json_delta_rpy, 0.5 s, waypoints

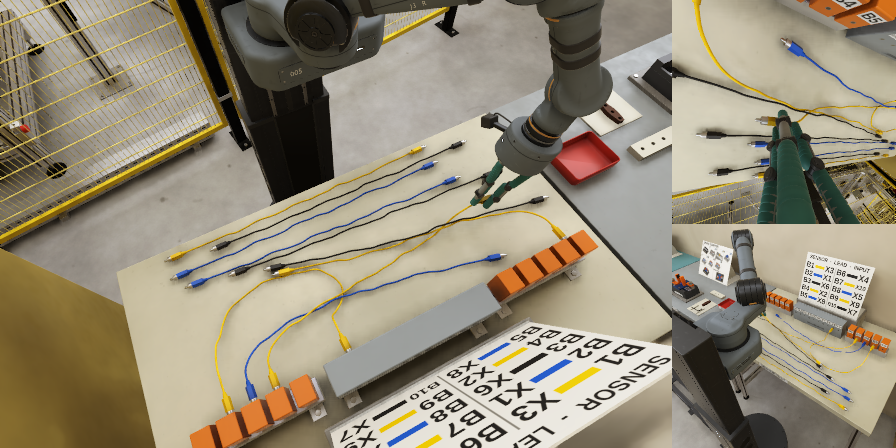R 479 261 948, -1 -25 -97, 83 -54 13, 19. Base. Camera 730 -199 1683, -42 17 -89, 44 90 -4

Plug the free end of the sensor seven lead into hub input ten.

{"arm": {"position": {"x": 15.9, "y": -110.8, "z": 32.5}, "rotation": {"roll": -0.5, "pitch": 0.3, "yaw": -20.6}, "grip": 0.08}, "base": {"forward": 0.0, "left": -0.2, "turn_left": 0.0}}
